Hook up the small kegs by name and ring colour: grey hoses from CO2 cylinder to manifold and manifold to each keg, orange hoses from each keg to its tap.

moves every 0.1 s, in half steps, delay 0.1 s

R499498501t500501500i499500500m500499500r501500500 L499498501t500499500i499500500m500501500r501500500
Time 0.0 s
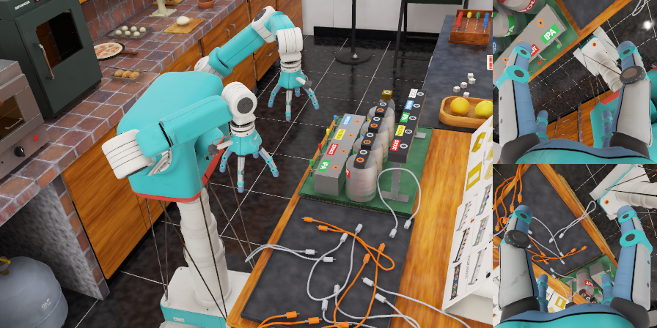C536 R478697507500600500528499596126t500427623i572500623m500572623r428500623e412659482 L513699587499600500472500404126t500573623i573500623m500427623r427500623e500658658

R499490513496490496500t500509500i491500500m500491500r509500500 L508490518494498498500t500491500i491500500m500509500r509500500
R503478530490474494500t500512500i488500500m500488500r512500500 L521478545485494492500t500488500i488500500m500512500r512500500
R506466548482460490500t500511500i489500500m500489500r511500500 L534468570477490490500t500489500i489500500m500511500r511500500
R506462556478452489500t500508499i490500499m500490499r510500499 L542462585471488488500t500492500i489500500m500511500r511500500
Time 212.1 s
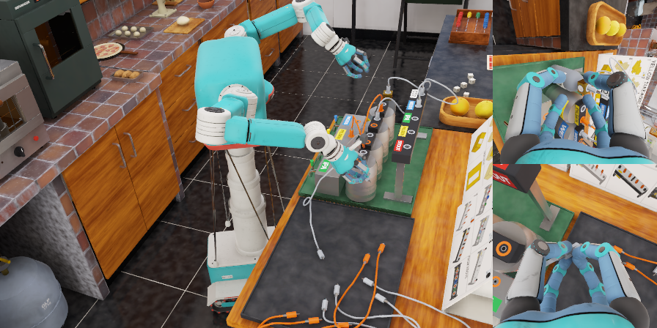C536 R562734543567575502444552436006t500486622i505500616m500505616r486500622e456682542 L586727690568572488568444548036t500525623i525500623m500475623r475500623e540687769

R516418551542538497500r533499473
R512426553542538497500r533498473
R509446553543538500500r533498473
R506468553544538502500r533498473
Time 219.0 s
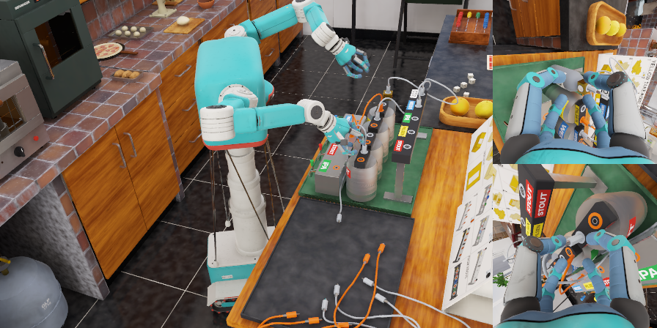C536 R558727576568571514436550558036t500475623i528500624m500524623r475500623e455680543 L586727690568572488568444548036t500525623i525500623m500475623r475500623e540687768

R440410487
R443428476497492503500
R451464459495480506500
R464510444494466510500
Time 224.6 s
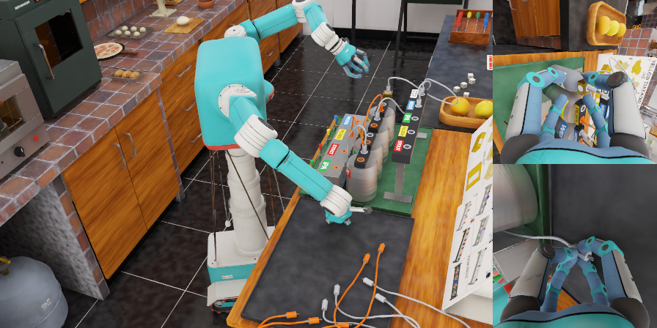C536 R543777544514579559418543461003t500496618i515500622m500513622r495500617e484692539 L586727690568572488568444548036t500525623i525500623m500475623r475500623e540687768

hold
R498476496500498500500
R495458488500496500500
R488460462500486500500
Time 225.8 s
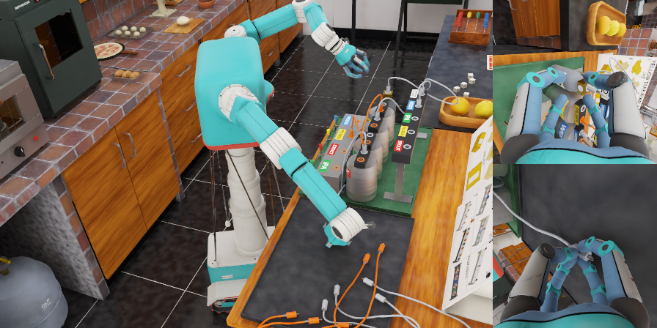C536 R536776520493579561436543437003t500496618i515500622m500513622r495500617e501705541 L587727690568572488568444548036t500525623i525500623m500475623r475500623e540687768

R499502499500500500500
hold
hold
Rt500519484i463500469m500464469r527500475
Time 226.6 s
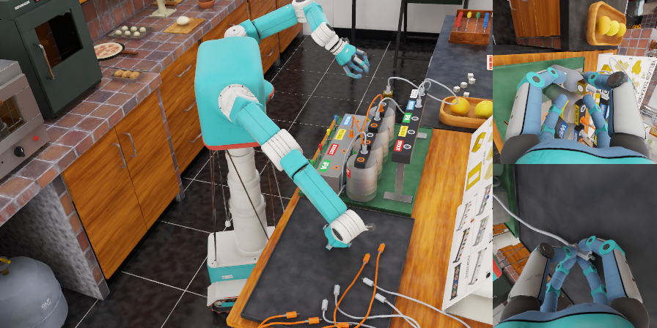C536 R536777519493579561436543437009t500493619i518500623m500516623r492500619e502707541 L586727690568572488568444548036t500525623i525500623m500475623r475500623e540687768

Rt500497499i502500499m500503499r497500499
Rt500488502i508500499m500509499r489500502
Rt500486503i509500499m500510500r487500504
Rt500488503i507500500m500507500r488500504
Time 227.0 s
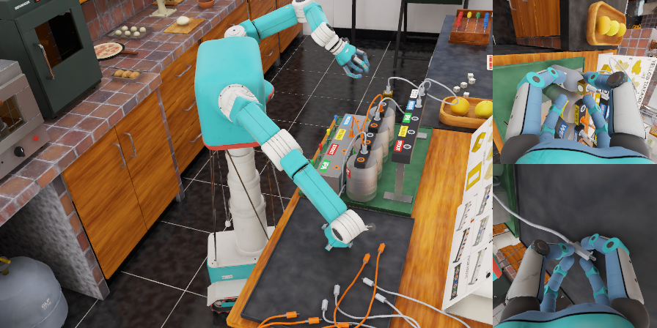C536 R536777519493579561436543437021t500486620i521500622m500521622r487500619e502707541 L586727690568572488568444548036t500525623i525500623m500475623r475500623e540687768

Rt500493502i506500501m500503501r492500503
Ri505500502
Rt500498501i506500502m500501502r497500501
R499496501t500498501
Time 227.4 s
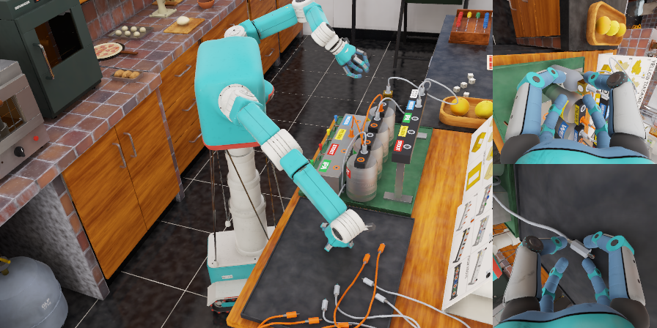C536 R536777519493579561436543437034t500477622i525500622m500524622r477500623e501707541 L586727690568572488568444548036t500525623i525500623m500475623r475500623e540687768

R499494501i506500502
R500492500m500502501
R500476503493500499500i504500502m500500499
R499458507483500498500i501500501
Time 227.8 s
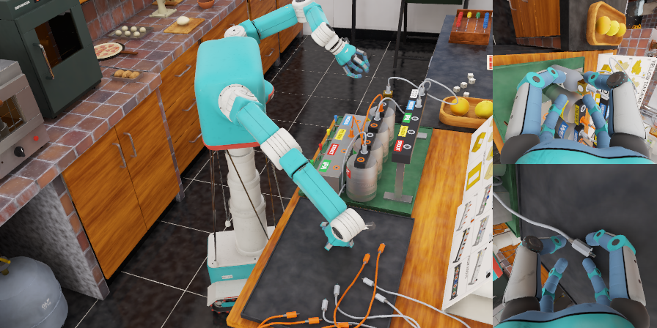C536 R537774519493580559436542436037t500475623i530500624m500525624r476500623e500703541 L587727689568572488568444548036t500525623i525500623m500475623r475500623e540687768

R495450512471500496500i496500499
R495452517460498497500i495500499
R498456520451498494500i495500499
R501458523447498493500
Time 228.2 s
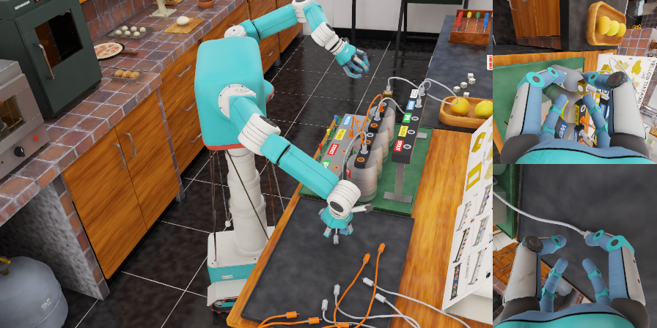C536 R536765522496594535437524426036t500475623i526500623m500525623r476500623e481689539 L586727690568572488568444548036t500525623i525500623m500475623r475500623e540687768

R500458524447500493500
R499458523447500493500
R499458523446500495500
R499460523446500495500
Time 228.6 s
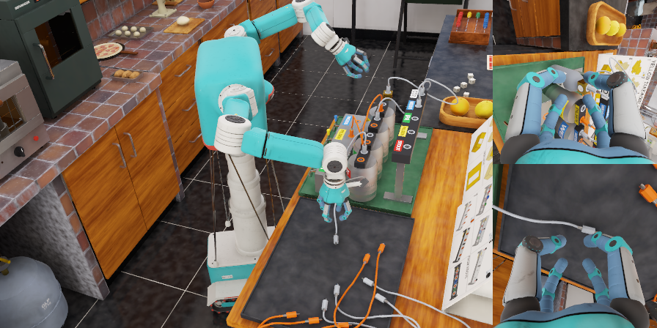C536 R536758526500600500438500422036t500475623i525500623m500525623r476500623e468688538 L586727690568572488568444548036t500525623i525500623m500475623r475500623e540687768

R499460523446500495500
R499462523446500495500
R499462523446500495500
R500466521447500493500
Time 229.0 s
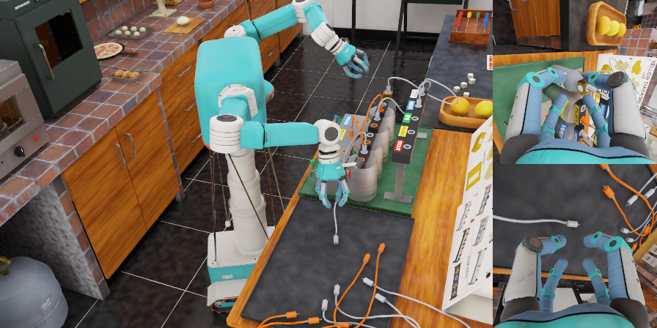C536 R536748530505589454437468430036t500475623i525500623m500525623r476500623e465687539 L586727690568572488568444548036t500525623i525500623m500475623r475500623e540687768

R500494516454500494500
R500530506461500495500
R500564494477500499500
R501584487
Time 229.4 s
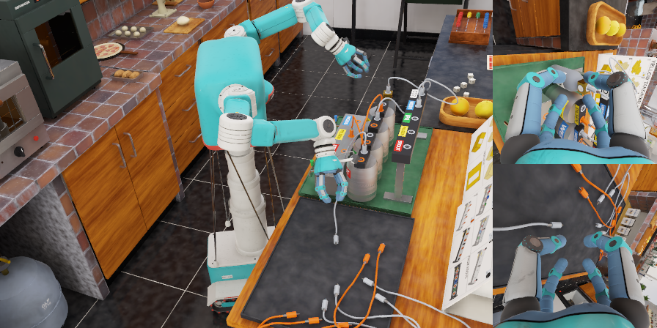C536 R537751532508573432435452441036t500475623i525500623m500525623r476500623e470687539 L586727690568572488568444548036t500525623i525500623m500475623r475500623e540687768

R499576486
R498558490500500500500
R497530495
R497508497
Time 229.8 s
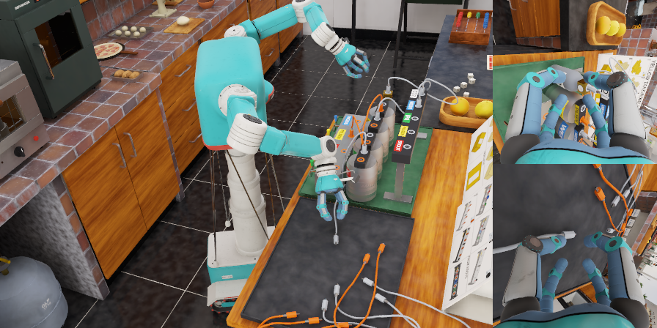C536 R537766529507572431435451442036t500475623i525500623m500525623r476500623e479689539 L586727690568572488568444548036t500525623i525500623m500475623r475500623e540687768

hold
hold
R504466501501506501500
R510432504506514502500
R519416506512524508500
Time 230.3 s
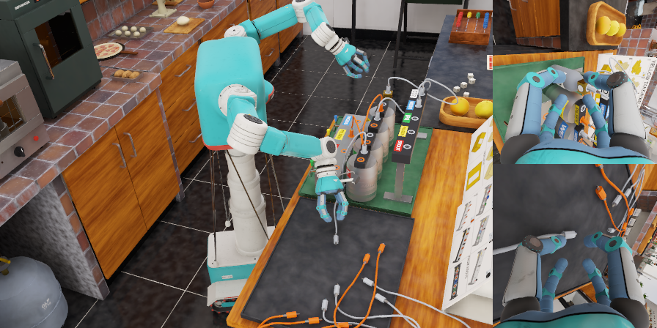C536 R538762529505573432434451443036t500475623i525500623m500525623r476500623e477688539 L587727690568572488568444548036t500525623i525500623m500475623r475500623e540687768

R523424504515532510500
R518488497513528509500
R508556488509520505500
R499576486503510503500
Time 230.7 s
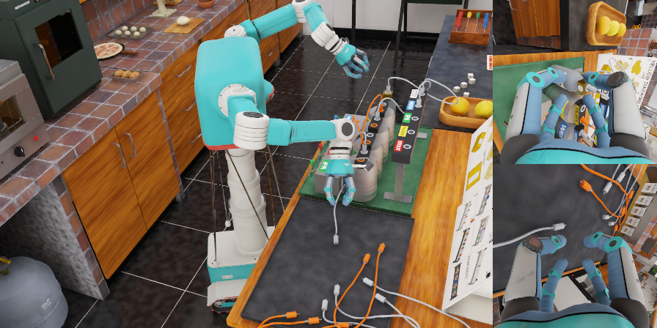C536 R541755529487579440426452453036t500475623i525500623m500525623r476500623e485688540 L587727690568572488568444548036t500525623i525500623m500475623r475500623e540687768

R497562489
R497532495
hold
R497498500
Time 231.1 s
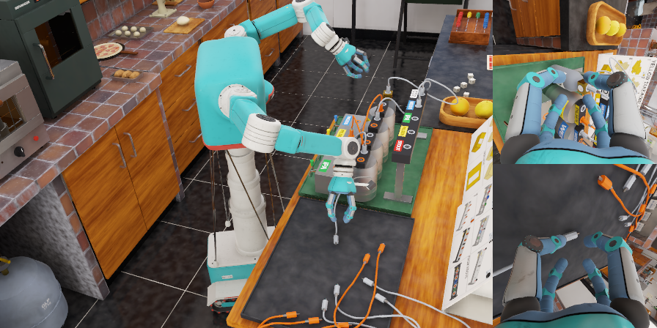C536 R541766527485579441425452454036t500475623i525500623m500525623r476500623e488690540 L586727690568572488568444548036t500525623i525500623m500475623r475500623e540687768

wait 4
R497498500
hold
hold
hold
R491512484
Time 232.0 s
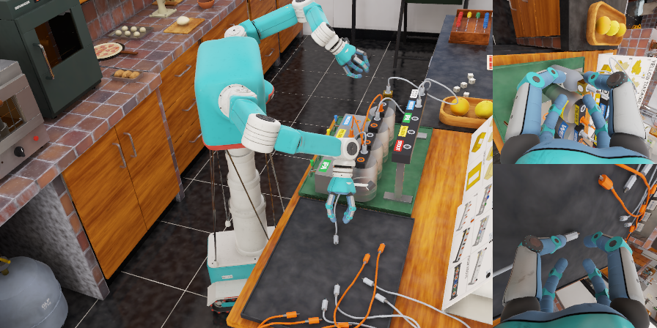C536 R541766527485579441425452454036t500475623i525500623m500525623r476500623e488690540 L586727690568572488568444548036t500525623i525500623m500475623r475500623e540687768

R483528468
R479536463
R481538467
R486530480
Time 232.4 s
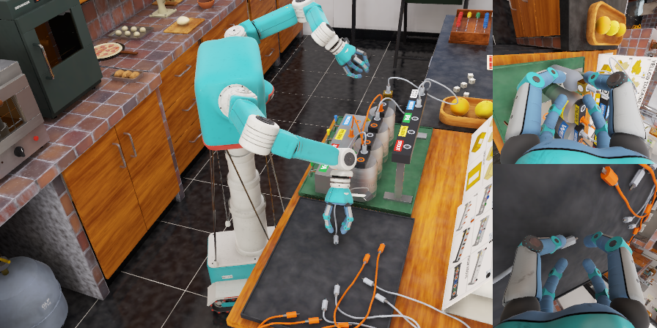C536 R537774520485579441425452454036t500475623i525500623m500525623r476500623e486692539 L586727690568572488568444548036t500525623i525500623m500475623r475500623e540687768

R494520495e511502502
R497510500
hold
hold
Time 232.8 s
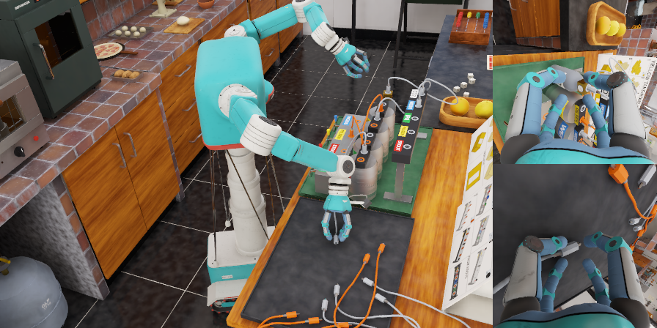C536 R537776519485579441425452454034t500477622i525500623m500525623r476500623e488692539 L586727690568572488568444548036t500525623i525500623m500475623r475500623e540687768

hold
R497502500t500507501i491500500m500493500r508500500
R497506500t500510501i488500500m500489500r512500500
R496508499t500511500i487500500m500489500r512500500
R496506499t500501500i494500500m500490500r503500500
Rt500497500i495500499m500495500r500500499
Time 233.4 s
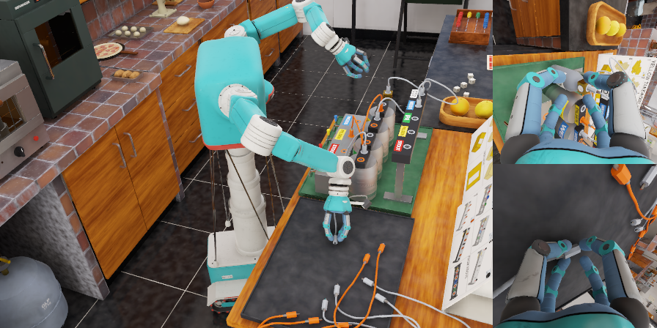C536 R537777520485579441425452454018t500485623i515500624m500517623r482500624e488692539 L586727690568572488568444548036t500525623i525500623m500475623r475500623e540687768

Rt500501499i498500499m500499499r505500498
Rt500516492i479500487m500482488r524500487
Rt500528482i465500469m500467471r540500469
Rt500535470i461500453m500462456r547500450
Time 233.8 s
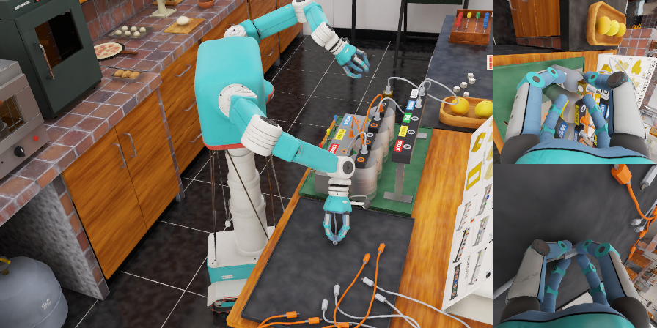C536 R537777520485579441425452454008t500487622i506500620m500508620r484500623e488692539 L586727690568572488568444548036t500525623i525500623m500475623r475500623e540687768

Ri464500458m500465462r546500451
R496504499501502501500t500531473i467500463m500466464r546500452
Rt500528476i469500466m500467467
Ri469500467m500467468r546500453
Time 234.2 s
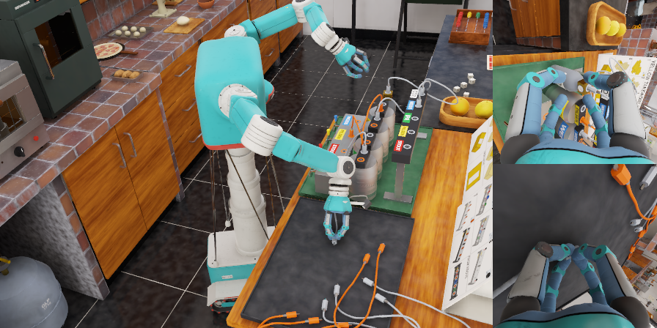C536 R537777519485579441425452455002t500491621i502500617m500506617r483500624e488692539 L586727690568572488568444548036t500525623i525500623m500475623r475500623e540687768

hold
Rt500527477i470500468m500468469r546500454
hold
R496500499
R496496499t500526478i470500469r546501454
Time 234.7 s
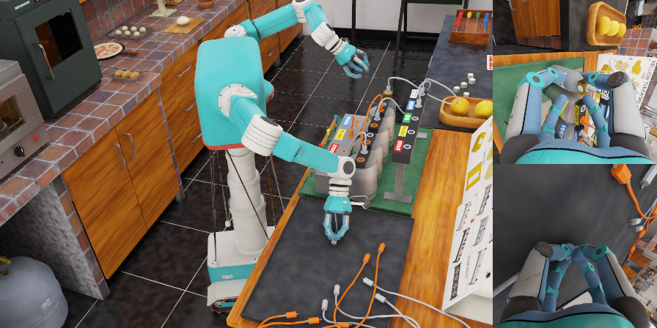C536 R537777519485579441425451455002t500491621i502500617m500506617r483500624e488692539 L586727690568572488568444548036t500525623i525500623m500475623r475500623e540687768

R496496499r546501454
R497494500t499526479m500468470r546501454
Rt499526479r546501454
Rt499526479r546501454
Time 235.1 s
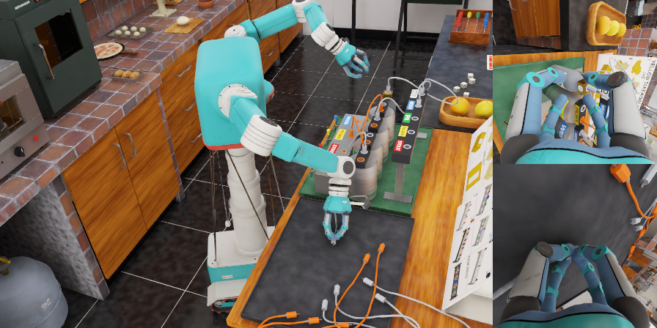C536 R536777519484579441425451455002t500491621i502500617m500506617r482500624e488692539 L586727690568572488568444548036t500525623i525500623m500475623r475500623e540687768

Rt499525480r545502455
Rt499525480i471500470m500469470r545502455
Rt499525480r545502455
Rt499525481m500469471r545502456
Rt499526478i469500466m500467467r547502450
Rt499528476i468500463m500466464r547502446
Rt499528476r547502447
